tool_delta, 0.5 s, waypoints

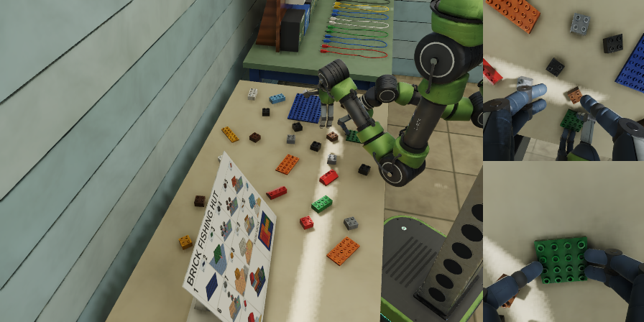R 402 976 1195, 0 100 0, 94 0 -35, 50, tips 0 -34 131, 12 33 132, -12 33 132. L 263 863 1157, 0 100 -1, 4 1 100, 45, tips 0 32 145, 12 -30 147, -12 -30 147. Base. Camera 1724, -3 67 74, 100 4 0

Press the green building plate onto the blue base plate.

R500499504500500500482t500504498i500498499m500497499 L500500500500500500501t500500500i500500500m500500500 B500500500
